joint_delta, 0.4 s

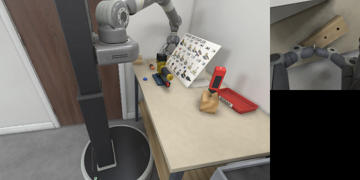R joints -38 69 -2 55 -16 66 -132, 639 434 881, 0 0 -100, -87 50 0, 1, tips 0 -15 158, 30 106 171, 0 10 161, -30 107 170. Torso joints 860. Base. Camera -32 -681 1295, 22 81 -54, 96 -28 -1

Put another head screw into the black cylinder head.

R500482500509496511497499t500506497i500497501m500492495r500489506 B500500500
